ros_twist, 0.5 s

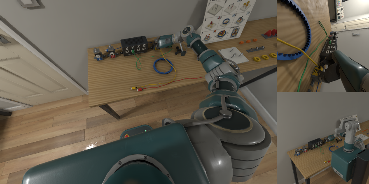R 668 -348 54, 65 -1 -76, 3 100 1, 3, tips 17 34 124, 20 58 126, 7 45 63, -10 43 56, -22 42 50. Base. Camera 110 -21 563, 41 -11 -91, -27 -96 0

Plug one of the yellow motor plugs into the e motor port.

twist: {linear: {x: 0.020, y: -0.002, z: 0.001}, angular: {x: 0.00, y: 0.00, z: 0.01}}
gripper: {position: 0.000}
thumb: {thumb_x: 0.000, thumb_y: 0.000, thumb_z: 0.000}
index: {index_x: 0.000, index_y: 0.000, index_z: 0.000}
middle: {middle_x: 0.000, middle_y: 0.000, middle_z: 0.000}
ring: {ring_x: 0.000, ring_y: 0.000, ring_z: 0.000}
little: {little_x: 0.000, little_y: 0.000, little_z: 0.000}
cmd_vel: {linear: {x: 0.000, y: 0.000}, angular: {z: 0.000}}
